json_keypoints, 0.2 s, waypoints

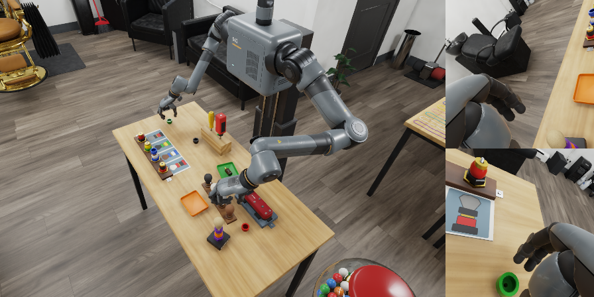R 303 -452 55, -10 7 -99, 85 -51 -12, 52, tips 17 12 123, 27 81 125, 6 81 125, -13 40 66. L 469 370 288, 0 0 -100, -76 65 0, 58, tips 17 -10 124, 27 -84 125, 6 -85 125, -13 -40 66. Base. Camera 814 811 1064, -42 -59 -69, -82 57 1
{"right": {"points": [315.0, -460.6, 174.3, 272.3, -433.8, 59.6, 333.9, -470.6, 50.8], "thumb": [16.7, 12.1, 123.3], "index": [26.6, 80.7, 124.7], "middle": [5.6, 81.2, 124.6], "ring": [-13.1, 40.3, 66.4]}, "left": {"points": [469.4, 370.5, 407.8, 439.5, 395.4, 287.8, 499.2, 345.0, 287.9], "thumb": [16.6, -9.5, 124.0], "index": [26.9, -83.7, 124.8], "middle": [5.6, -84.6, 124.8], "ring": [-13.1, -39.9, 66.2]}, "base": [0.0, 0.0, 0.000]}

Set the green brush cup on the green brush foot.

{"right": {"points": [315.8, -461.2, 170.2, 276.1, -436.0, 55.1, 331.9, -469.5, 47.1], "thumb": [16.7, 17.1, 123.3], "index": [26.6, 77.7, 124.7], "middle": [5.6, 79.2, 124.6], "ring": [-13.3, 40.6, 66.2]}, "left": {"points": [469.2, 370.3, 408.0, 439.4, 395.3, 287.9, 499.1, 344.8, 288.0], "thumb": [16.6, -9.6, 124.0], "index": [26.9, -83.9, 124.8], "middle": [5.6, -85.1, 124.9], "ring": [-13.3, -40.2, 65.7]}}
